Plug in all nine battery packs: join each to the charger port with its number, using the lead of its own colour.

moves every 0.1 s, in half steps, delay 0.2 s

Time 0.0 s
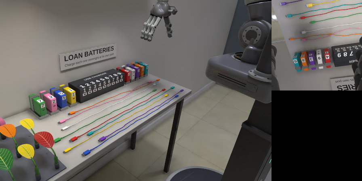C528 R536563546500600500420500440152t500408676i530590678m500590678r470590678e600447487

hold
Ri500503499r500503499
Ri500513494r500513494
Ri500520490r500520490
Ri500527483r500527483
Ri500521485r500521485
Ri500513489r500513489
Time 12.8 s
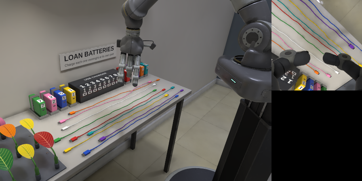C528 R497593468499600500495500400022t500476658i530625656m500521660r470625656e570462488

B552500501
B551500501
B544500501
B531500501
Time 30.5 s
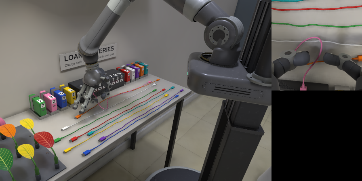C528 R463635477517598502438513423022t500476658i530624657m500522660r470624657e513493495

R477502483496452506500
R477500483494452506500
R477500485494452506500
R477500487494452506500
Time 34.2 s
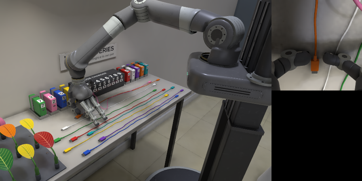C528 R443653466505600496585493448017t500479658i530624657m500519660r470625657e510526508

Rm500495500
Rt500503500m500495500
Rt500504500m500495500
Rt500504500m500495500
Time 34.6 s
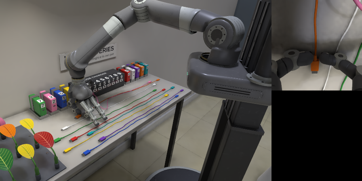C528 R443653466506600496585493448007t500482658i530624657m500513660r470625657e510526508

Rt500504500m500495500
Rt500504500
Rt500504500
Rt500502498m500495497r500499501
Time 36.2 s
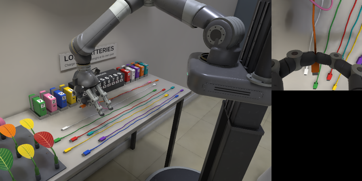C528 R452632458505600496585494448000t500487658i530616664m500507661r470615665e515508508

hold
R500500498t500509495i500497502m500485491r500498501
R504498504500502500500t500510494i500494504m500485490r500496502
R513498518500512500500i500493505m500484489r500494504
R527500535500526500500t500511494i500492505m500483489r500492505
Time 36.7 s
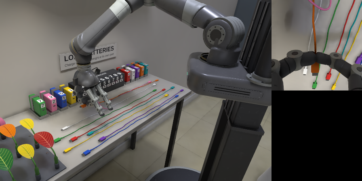C528 R452632458506600496585493448000t500487658i530612667m500507661r470612667e516508509

R542500552502538498500t500511493i500492504m500482488r500492505
R553500566502546498500t500512493i500495503r500495503e547466530
R557500572502552498500i500498501m500481487r500497501e553466532
R561500576502556498500t500513492i500501499m500480486r500500499e555464528
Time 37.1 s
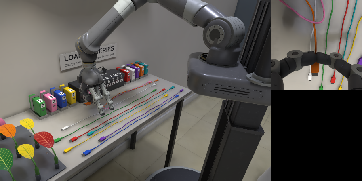C528 R459632467505600496571494430000t500487658i530602673m500507661r470603672e523502513

R561500578502556498500i500503498m500479486r500502499
R561498576502554498500i500504498m500479485r500504498
R561500578502554498500t500514491m500478484
R561500578500556498500i500502499m500477484e555472518
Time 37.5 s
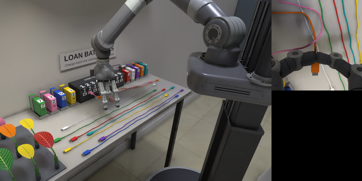C528 R472632484504600495536494407000t500487658i530603672m500507661r470604672e535493518

R561500576500556496500t500515490m500477483e557478520
R561500578502554496500e553478514
R561500576502554496500t500516490m500475482
R559500576500556498500
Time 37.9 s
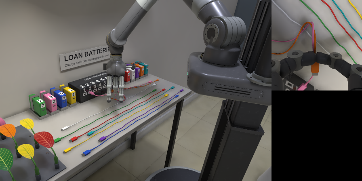C528 R486632501504600494494494400000t500487658i530606671m500507661r470605671e547487522

R561500578500556498500t500517489i500499501m500474481r500499500
R553504578500552496500t500517488i500498501m500473479r500499501e545494514
R527514575500542498500e529516521
R499526570500528498500t500518487i500498501m500472478r500498501
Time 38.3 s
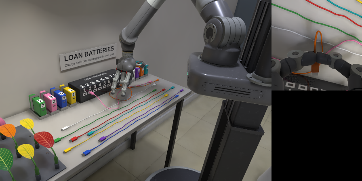C528 R499632518502600493453495412000t500488659i530605671m500507661r470604671e558484524

R474534557500514498500
R462532543i500497501m500471477r500497501
R463526531502500500500t500519486i500495502m500470476r500496502
R473520523i500495503r500495502
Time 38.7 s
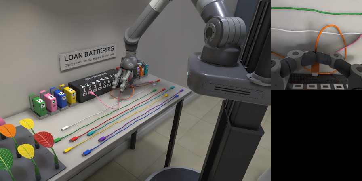C528 R498638532502600492437495423000t500488659i530603672m500507661r470602672e557493529

R486510511t500519487i500495503m500471477r500495503
Rt500515490i500493503m500475482r500493504
R500498500t500512492m500480486r500494503
Ri500497501r500497501
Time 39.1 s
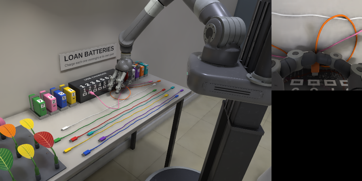C528 R493642536502600492437495422000t500488659i530597675m500507661r470597675e554497530

hold
Ri500501500r500501499
R496500504
R490500512
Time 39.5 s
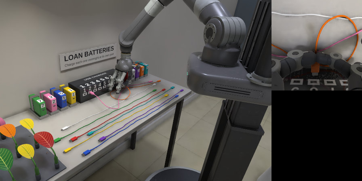C528 R493642536502600492437496422000t500488659i530593677m500507661r470593677e554497530

R487500515
R488500510
R492500506
R492500506
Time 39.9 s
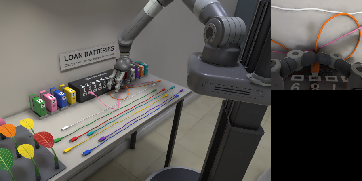C528 R491642539502600492437495422000t500488659i530594677m500507661r470593676e553498531

R490500506
R490498508500498502500
R488496508500494502500t500513492i500501500m500479486r500501500
R484496509502492500500t500515490m500476483
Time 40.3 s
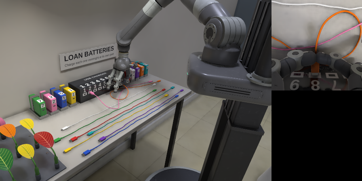C528 R489642540502600492438495422000t500488659i530594677m500507661r470593676e553500531

R484496507502494500500t500517488m500473479
Rt500520486m500470476
Rt500522484m500467472
Rt500524482m500464468
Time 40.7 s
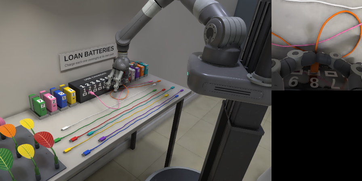C528 R488641541503600493441496420000t500487659i530595677m500506662r470594676e552500531

Rt500525481m500464467
R488498506500496502500
R484498509500492502500m500463467
R480498511
R480498511
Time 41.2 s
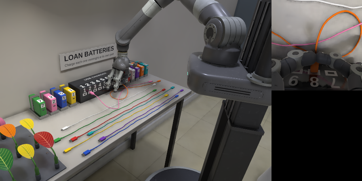C528 R488641541503600492442495419000t500488659i530595677m500506662r470594676e552501531

hold
hold
R484498509
R490498504502502502500
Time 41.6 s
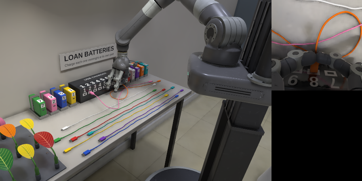C528 R488641541503600492443495418000t500488659i530595677m500507662r470594676e552501532

R496498502500504500500e504500502
R498498498500504500500e506500502
R500500498
hold
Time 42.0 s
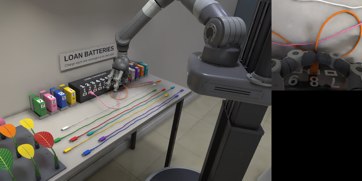C528 R488641541502600493441496420000t500488659i530595677m500506662r470594676e553501532

R500500500500500500500t500524482i500499500m500465469r500499500
Rt500521485i500498501m500469475r500497501
Rt500519486i500498500m500471477r500498501
Rt500515489i500504498m500477482r500504499
R498500502t500503494i500517491m500494491r500518491
R496500502t500492498i500527484m500511497r500520489
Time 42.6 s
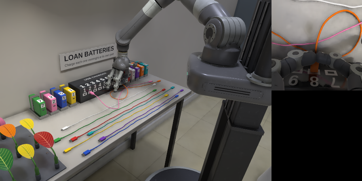C528 R488641541502600493441496420000t500488659i530593677m500506662r470594677e553501532

Rt500488501m500515499r500522485
R500484498t500487502i500515489m500517501r500517487
R510466492t500491500i500508493m500508501r500515487
R526452495500496500500t500497499r500509492
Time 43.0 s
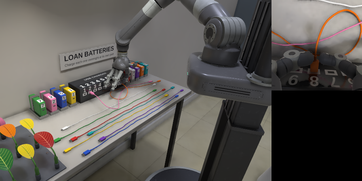C528 R488640541502600493441496420018t500478659i530620661m500520660r470619662e553500531

R542446504500486500500t500500499r500502498
R551460524500476502500t500501500r500499501
R556482544498468502500r500498502
R556498554498466502500
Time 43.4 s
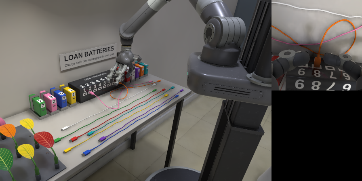C528 R496630542502600494449496414024t500475657i530625657m500522660r470626655e562491530

R556502556500464502500e565520522
R556500552500464502500e565522520
R558500554500464502500
R556502556500464502500
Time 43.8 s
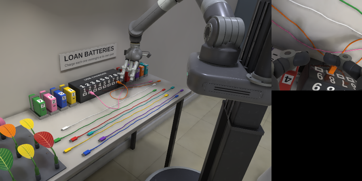C528 R508629554502600494475494403023t500476658i530625657m500522660r470625657e577495534

R556502554500466502500
R558500554500466502500
R556500554498464502500e558526508
R554504552498464502500e554536510
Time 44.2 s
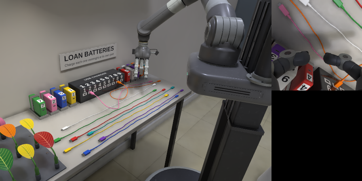C528 R521630566501600494502494400023t500476658i530625657m500522660r470625657e589499537

R550514550500468502500
R537524537500478502500
R521532519500488500500
R508526508
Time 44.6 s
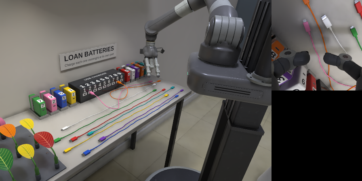C528 R531632577501600493526493404023t500476658i530625657m500522660r470625657e599507539

R500512502502498500500
hold
hold
hold
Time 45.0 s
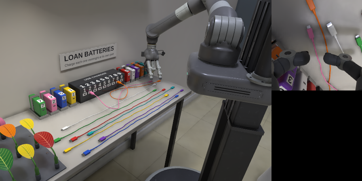C528 R532636578502600493528493404023t500476658i530625657m500522660r470625657e599509539

hold
R502514500500498500500
R502530498
R502544498500496500500
R502550498500496500500e496538510
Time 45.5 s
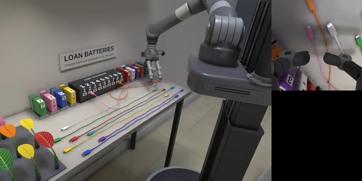C528 R533638578502600493529493405023t500476658i530625657m500522660r470625657e599511540

R502548498500496500500e498536508
R500540500e496530506
R500532500
R500524498
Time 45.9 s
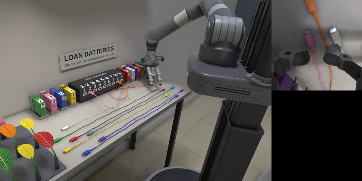C528 R533648577502600493532493405023t500476658i530625657m500522660r470625657e598519542

Rt500500501
R502510498
hold
hold
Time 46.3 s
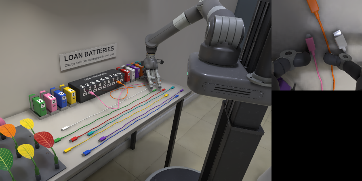C528 R533652578502600494532493405021t500477655i530625657m500522660r470625657e597520542

hold
Rt500504501m500495500
hold
Rt500504500m500495500
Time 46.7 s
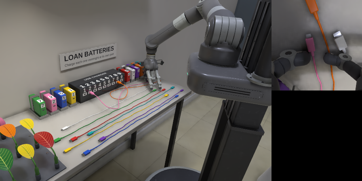C528 R533653577502600493532493405022t500477657i530625657m500522660r470625657e597521542

R500500498t500503500m500495500
Rt500503500m500495500
Rt500503500m500495500
Rt500504500m500495500
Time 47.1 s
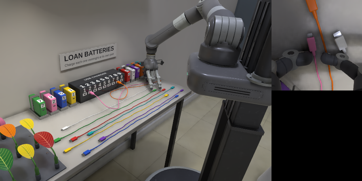C528 R533653577502600493532493405011t500481658i530625657m500516660r470625657e597521542

Rt500504500m500495500
Rt500504500m500495500
Rt500504500m500495500
R500496500t500504499m500495500
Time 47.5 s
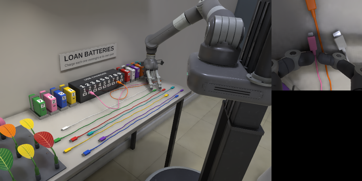C528 R533653577502600493532493405001t500485658i530625657m500510660r470625657e597521542

R500484500t500505499m500495500
R500470500t500502498m500497498
R500454500t500511493i500495504m500483488r500495504
R502442498t500519486i500493506m500471476r500493506
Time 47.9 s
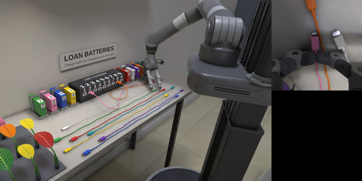C528 R533650577502600493531493405000t500488659i530625657m500507661r470625657e598518542

R508436494t500524482i500492506m500465469r500492506e520458487
R512440490i500492506r500492506
R512452492i500492506r500492506
R508468492i500492505r500492505
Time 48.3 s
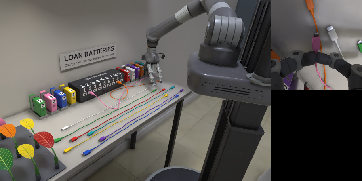C528 R534637577502600494531493405000t500489658i530617663m500507661r470617663e601509539

Ri500492505m500464469r500492505
Ri500492505r500492505
Ri500492505r500492505
R500500500t500524482i500492505m500464468r500492504
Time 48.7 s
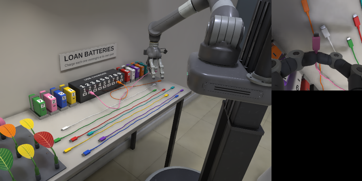C528 R536632575502600493531493405000t500489658i530607669m500507661r470608669e603505537

R496498496500498500500i500491504r500491504
R485498483500492500500
R471500465500484500500
R454500448500476500500e480498503
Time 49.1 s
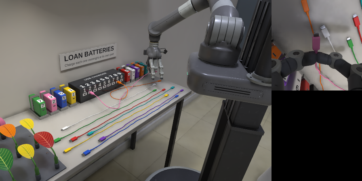C528 R535632574502600493533493406000t500489659i530597675m500507661r470597675e602505537

R443500434500470500500e474498503
R437500426500466500500e464496503
R435500422500464502500e460498504
R433500421498462502500e456500504
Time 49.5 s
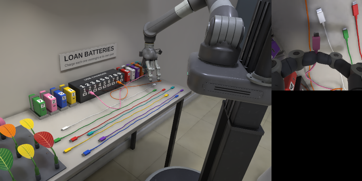C528 R525632562503600494551493414000t500489659i530595676m500507661r470595675e596504538

R433498423498462502500e452502504
R433498423500464502500e448506504
R435500422500464502500e446506502
R435500422498464502500e444512502
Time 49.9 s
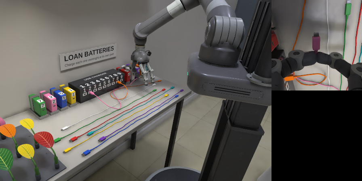C528 R510632545504600495573494432000t500489659i530595676m500507661r470595675e585504539

R433500425498464500500e440514500
R433500423498462500500e436516498
R433500423500464502500e434514495
R435500422500464502500e434516493
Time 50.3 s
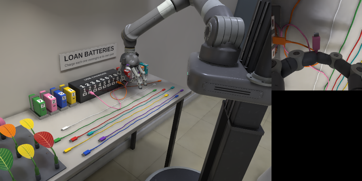C528 R495632528505600495589494455000t500489659i530595676m500507661r470595675e571507539

R435500422498464502500e430518489
R433498425498464502500e429518485
R433498425500464502500e429522483
R433500423500462502500e427524479
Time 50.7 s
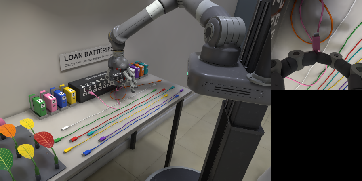C528 R481632511505600496598494482000t500489659i530595676m500507661r470595675e556511536

R433500423498462502500e427524475
R435500422498464500500e427524471
R435498424500464502500e425526465
R433500423500464502500e426528461
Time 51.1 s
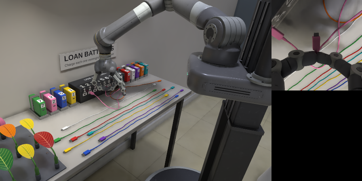C528 R466632494506600497599495511000t500489659i530595676m500507661r470595675e539516530

R433500423498464502500e428528457
R435500422498464502500e432528455
R435498424498464502500e432526449
R433498425500464502500e434530444
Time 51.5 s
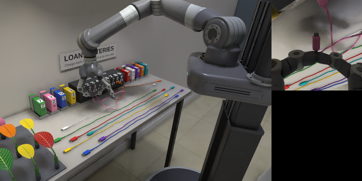C528 R451632477506600498592495538000t500489659i530595676m500507661r470595675e523522521

R433500425500464502500e436534440
R433504427498464500500e440536436
R434510436498468502500e446534436
R441526462500476502500e460542447
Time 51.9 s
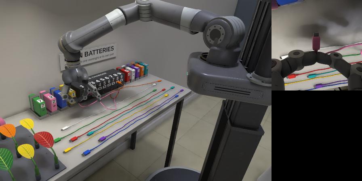C528 R436632460507600499578495562000t500489659i530595676m500507661r470595675e509529507

R452538490500486502500
R464540509
R479532515
R490516508500500502500
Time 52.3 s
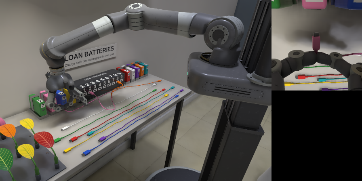C528 R424638453508600499567495574000t500489659i530595676m500507661r470595675e502538497

hold
hold
R500498502
hold
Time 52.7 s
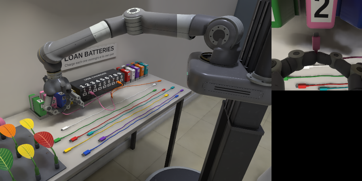C528 R422641454507600499567496574000t500489659i530595676m500507661r470595675e501540497

hold
hold
R500498502
hold
hold
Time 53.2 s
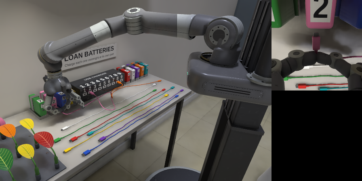C528 R422641455507600499567496574000t500489659i530595676m500507661r470595675e501540497

R498500500504500498500
R498500502506500494500
R498502502508498492500
R498504504508498494500
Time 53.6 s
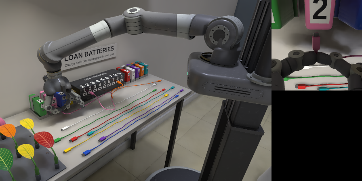C528 R422641455509600502567493574000t500489659i530595676m500507661r470595675e500540495

R498502502508500494500
R498500502508500494500
R496500500508500494500
R496500504508500494500
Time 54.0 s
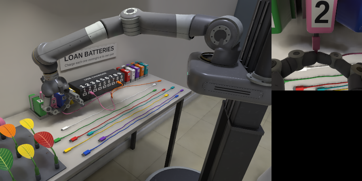C528 R422641456514599507566485574000t500489659i530595676m500507661r470595675e497540489

R494500506
R494500506
R492500508
R490500508
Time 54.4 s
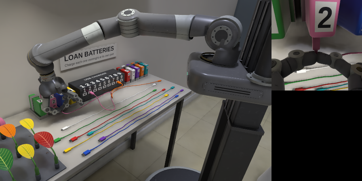C528 R421641457517598511565481573000t500489659i530595676m500507661r470595675e495541485

R490500506500502500500
R490498508500504500500t500522483m500465471r500500501
R488498510500506500500t500520485i500502500m500468474r500501500
R486498513500508500500t500518486i500503499m500471477r500503499
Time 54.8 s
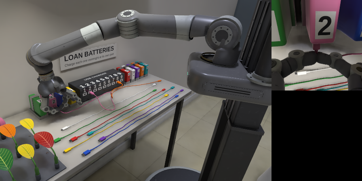C528 R419641458517598510566481573000t500489659i530595676m500507661r470595675e495542484

R488498512t500517488i500505498m500474480r500504498
R492498510502502502500t500514490i500505497m500476483r500506497
Rt500512492i500507497m500480487r500507497
Rt500510493i500507496m500483489r500507496
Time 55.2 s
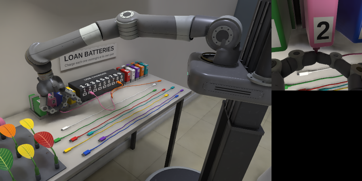C528 R418641458517598510568481570000t500489659i530600674m500507662r470599674e495542482

R492498512500502500500t500508495i500507496m500487492r500507496
R491498514500506500500i500506496m500486491r500506496
R491498514500508500500t500509494i500505497m500485491r500505497
R491498514i500504498m500484490r500504498
